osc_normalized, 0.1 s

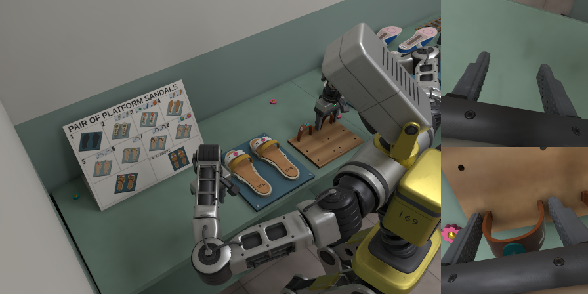R 390 -337 30, 0 0 -100, 20 98 0, 76. L 400 280 100, 0 0 -100, 18 98 0, 56. Base. Camera -143 780 1060, 51 -51 -70, -72 -69 -3

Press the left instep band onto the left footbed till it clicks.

[0.000, 0.000, 0.000, 0.000, 0.000, 0.000, -0.38, 0.000, 0.000, 0.000, 0.000, 0.000, 0.000, -0.03, 0.000, 0.000, 0.000]
